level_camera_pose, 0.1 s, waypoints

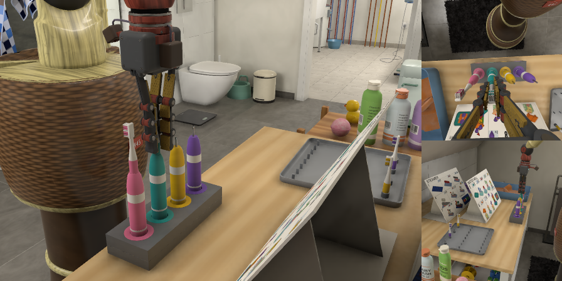R -91 271 647, -1 100 0, 52 1 86, 11. Base. Camera 1262, 0 39 92, 100 0 0
R477568412499600500552501586011 B500500500

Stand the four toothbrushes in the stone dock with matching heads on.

R477570412499600501551499586000 B501501500
